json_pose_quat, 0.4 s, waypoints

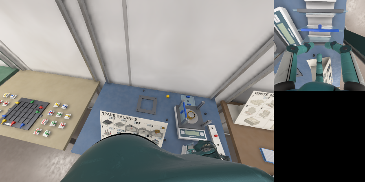R 66 -372 153, 1 0 -100, -34 94 0, 36, tips 0 -26 153, 23 13 152, -23 13 152. Base. Camera 99 -22 875, 56 -18 -81, -30 -95 0
{"arm": {"position": [0.066, -0.372, 0.153], "rotation": [0.004, -0.172, 0.985, 0.001], "gripper": 0.036, "thumb": [0.000, -0.026, 0.153], "index": [0.023, 0.013, 0.152], "middle": [-0.023, 0.013, 0.152]}, "base": [0.000, 0.000, 0.000]}

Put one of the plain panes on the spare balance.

{"arm": {"position": [0.064, -0.372, 0.113], "rotation": [-0.001, -0.161, 0.987, 0.001], "middle": [-0.023, 0.014, 0.152]}}
